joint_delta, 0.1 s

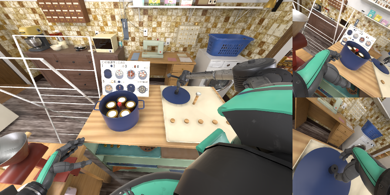R joints 85 71 -117 68 49 -38 81, 507 -632 90, 7 -9 -99, 63 -77 11, 52, tips 15 14 124, 24 80 126, 6 81 125, -10 40 66, -21 39 60. L joints -35 36 -2 137 57 -30 41, 328 94 169, 11 -88 -47, -99 -13 0, 90, tips 15 6 124, 21 -99 126, 4 -100 125, -12 -100 122, -28 -100 105. Torso joints 394. Base. Head -32 42. Camera 77 -44 599, 62 -39 -68, -52 -85 1

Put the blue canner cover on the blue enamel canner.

R480489500489489513521501t500500500i500500500m500499500r500500499l500500500 L500500500500500500500501i500500500m500499500r500500500l500500500 B500500500
